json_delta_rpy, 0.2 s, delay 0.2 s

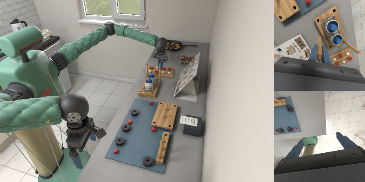R 653 -487 1312, 0 0 -100, 0 -100 0, 110. L 816 514 1106, 0 0 -100, -70 71 0, 15. Base. Camera 935 -865 1900, -18 78 -60, 98 21 -3

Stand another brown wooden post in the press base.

{"right": {"position": {"x": -0.1, "y": 0.6, "z": 0.3}}, "left": {"position": {"x": -7.0, "y": 44.8, "z": -8.1}, "grip": 0.07}}
